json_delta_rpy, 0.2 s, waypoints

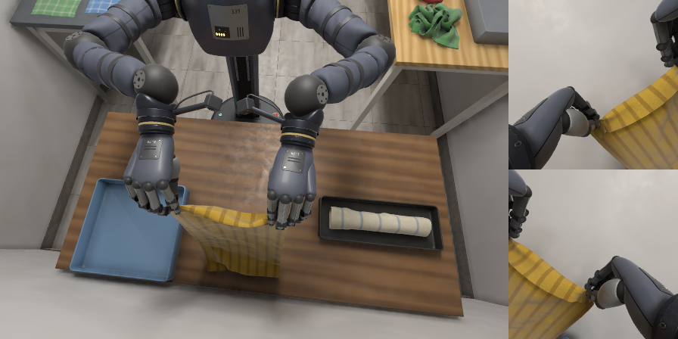R 745 -45 434, 60 3 -80, 80 3 60, 0, tips 15 40 123, 23 49 125, 4 47 125, -13 47 122, -28 49 109. L 756 146 430, 60 -10 -80, -79 13 -60, 0, tips 15 -39 125, 18 -52 126, 3 -52 125, -12 -47 122, -27 -49 110. Base. Camera 815 125 877, -32 -4 -95, -4 100 -3

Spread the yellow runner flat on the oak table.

{"right": {"position": {"x": -49.0, "y": 3.5, "z": -27.3}, "rotation": {"roll": -0.3, "pitch": 5.4, "yaw": 0.0}, "thumb": {"thumb_x": 2.3, "thumb_y": 18.4, "thumb_z": -7.4}, "index": {"index_x": -3.3, "index_y": -13.1, "index_z": -6.0}, "middle": {"middle_x": 0.5, "middle_y": -5.1, "middle_z": -2.7}, "little": {"little_x": 0.1, "little_y": 0.3, "little_z": 0.0}}, "left": {"position": {"x": -49.1, "y": 3.4, "z": -26.9}, "rotation": {"roll": 0.9, "pitch": 5.9, "yaw": -0.2}, "thumb": {"thumb_x": 2.9, "thumb_y": -24.2, "thumb_z": -9.9}, "index": {"index_x": 1.0, "index_y": 14.8, "index_z": -5.4}, "middle": {"middle_x": 0.6, "middle_y": 5.4, "middle_z": -2.6}, "little": {"little_x": -0.1, "little_y": 0.0, "little_z": 0.0}}, "base": {"forward": -0.1, "left": 0.0, "turn_left": 0.0}}
